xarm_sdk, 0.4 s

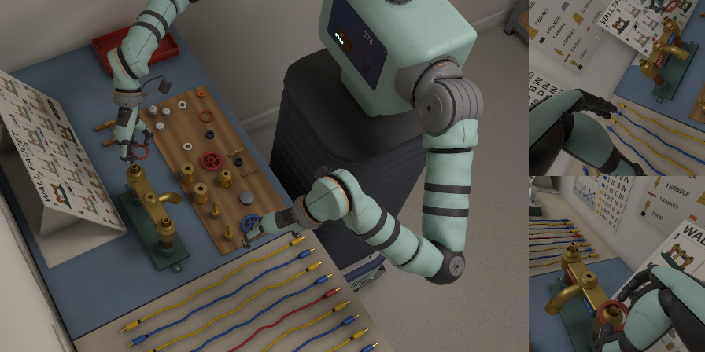R 540 -80 176, -24 34 -91, 85 52 -3, 21, tips 14 16 91, 14 61 92, 5 37 55. L 410 254 245, 0 0 -100, -94 34 0, 81, tips 13 10 103, 18 -89 104, 3 -90 105. Base. Camera 813 695 1458, -32 -40 -86, -86 50 9
right.set_servo_cartesian([540.3, -80.4, 176.0, -178.1, -24.4, 120.4])
right.set_gripper_position(217)
right.move_thumb(14.3, 15.9, 90.7)
right.move_index(13.7, 61.3, 91.5)
right.move_middle(5.1, 36.8, 55.5)
left.set_servo_cartesian([410.5, 253.6, 244.8, 179.9, 0.1, -109.9])
left.set_gripper_position(850)
left.move_thumb(12.7, 10.3, 103.3)
left.move_index(17.8, -89.0, 104.3)
left.move_middle(3.4, -89.5, 105.3)
base.move(0.0, 0.0, 0.0)

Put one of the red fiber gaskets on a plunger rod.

right.set_servo_cartesian([562.1, -60.2, 157.2, -178.3, -24.7, 120.4])
right.set_gripper_position(59)
right.move_thumb(14.9, 20.9, 89.8)
right.move_index(14.7, 54.3, 89.6)
right.move_middle(5.1, 37.8, 53.7)
left.set_servo_cartesian([410.6, 254.4, 244.6, 179.9, 0.0, -109.9])
base.move(-0.1, 0.0, 0.0)
